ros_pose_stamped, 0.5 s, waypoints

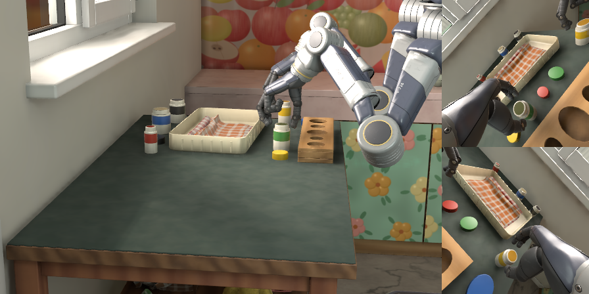R 456 -188 855, 0 0 -100, 97 25 0, 49, tips 15 15 124, 24 79 125, 6 79 125, -10 40 66, -22 39 59. L 451 101 855, 0 0 -100, -94 34 0, 52, tips 15 -14 124, 24 -82 125, 6 -81 125, -10 -40 65, -22 -39 59. Base. Camera 368 1914 1278, 12 -96 -26, -99 -13 0
right_pose: {position: {x: 0.4563, y: -0.1876, z: 0.8551}, orientation: {x: 0.614, y: 0.789, z: 0.001, w: 0.000}}
right_gripper: {position: 0.0492}
right_thumb: {thumb_x: 0.0152, thumb_y: 0.0152, thumb_z: 0.1244}
right_index: {index_x: 0.0236, index_y: 0.0794, index_z: 0.1255}
right_middle: {middle_x: 0.0061, middle_y: 0.0794, middle_z: 0.1251}
right_ring: {ring_x: -0.0097, ring_y: 0.0404, ring_z: 0.0656}
right_little: {little_x: -0.0216, little_y: 0.0393, little_z: 0.0590}
left_pose: {position: {x: 0.4505, y: 0.1006, z: 0.8552}, orientation: {x: 0.576, y: -0.817, z: -0.001, w: 0.001}}
left_gripper: {position: 0.0524}
left_thumb: {thumb_x: 0.0150, thumb_y: -0.0139, thumb_z: 0.1244}
left_index: {index_x: 0.0238, index_y: -0.0817, index_z: 0.1252}
left_middle: {middle_x: 0.0063, middle_y: -0.0808, middle_z: 0.1249}
left_ring: {ring_x: -0.0099, ring_y: -0.0405, ring_z: 0.0652}
left_little: {little_x: -0.0215, little_y: -0.0389, little_z: 0.0587}
base: {forward: 0.0000, left: 0.0000, turn_left: 0.000}

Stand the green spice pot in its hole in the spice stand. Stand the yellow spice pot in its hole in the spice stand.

right_pose: {position: {x: 0.4566, y: -0.1881, z: 0.8316}, orientation: {x: 0.614, y: 0.789, z: 0.001, w: 0.000}}
right_gripper: {position: 0.0517}
right_thumb: {thumb_x: 0.0151, thumb_y: 0.0141, thumb_z: 0.1245}
right_index: {index_x: 0.0237, index_y: 0.0796, index_z: 0.1256}
right_middle: {middle_x: 0.0061, middle_y: 0.0810, middle_z: 0.1252}
right_ring: {ring_x: -0.0097, ring_y: 0.0405, ring_z: 0.0658}
right_little: {little_x: -0.0214, little_y: 0.0393, little_z: 0.0586}
left_pose: {position: {x: 0.4502, y: 0.1003, z: 0.8323}, orientation: {x: 0.576, y: -0.817, z: -0.001, w: 0.001}}
left_gripper: {position: 0.0569}
left_thumb: {thumb_x: 0.0151, thumb_y: -0.0105, thumb_z: 0.1243}
left_index: {index_x: 0.0237, index_y: -0.0824, index_z: 0.1251}
left_middle: {middle_x: 0.0063, middle_y: -0.0826, middle_z: 0.1248}
left_ring: {ring_x: -0.0100, ring_y: -0.0407, ring_z: 0.0650}
left_little: {little_x: -0.0212, little_y: -0.0389, little_z: 0.0595}
base: {forward: 0.0000, left: 0.0002, turn_left: 0.000}
